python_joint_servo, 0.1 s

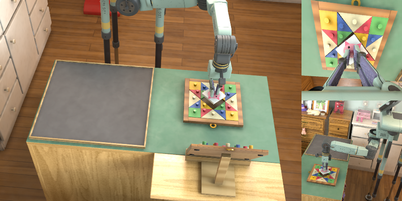R joints -88 103 86 84 77 95 -3, 631 401 817, 0 0 -100, 10 -100 0, 10. Torso joints 524. Base. Camera 1782 208 2022, -66 -4 -75, -9 100 3
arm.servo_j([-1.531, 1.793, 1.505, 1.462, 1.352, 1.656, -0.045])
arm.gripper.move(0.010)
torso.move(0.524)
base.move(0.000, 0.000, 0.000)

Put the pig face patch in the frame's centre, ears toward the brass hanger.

arm.servo_j([-1.534, 1.783, 1.514, 1.468, 1.363, 1.645, -0.047])
arm.gripper.move(0.000)
